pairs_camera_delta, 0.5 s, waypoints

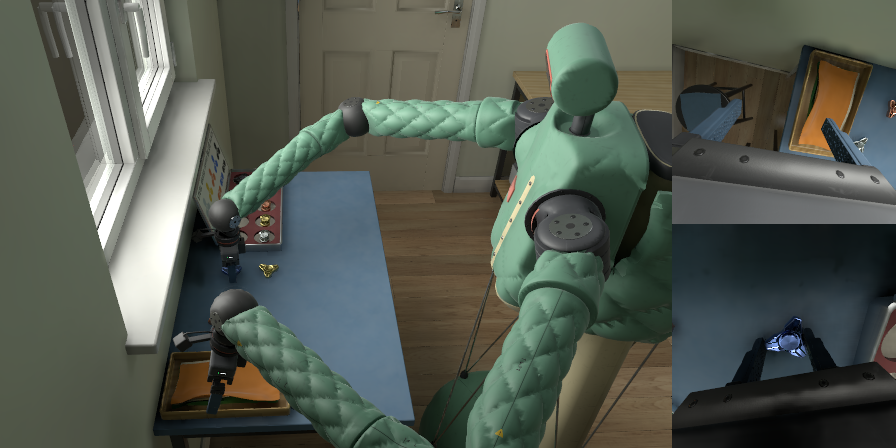R -302 138 1737, -2 78 63, -22 -62 76, 51. L -241 318 1202, -28 76 59, -5 -63 78, 110. Base. Camera 1217, 2 -78 -63

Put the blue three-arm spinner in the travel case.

R: position x=+1 y=-27 z=-15 rotation rx=-0.1 ry=-0.5 rz=+0.0 grip=-10 | L: position x=+0 y=+0 z=+0 rotation rx=+0.2 ry=-0.1 rz=+0.1 | base forward=+0 left=+0 turn_left=+0.0
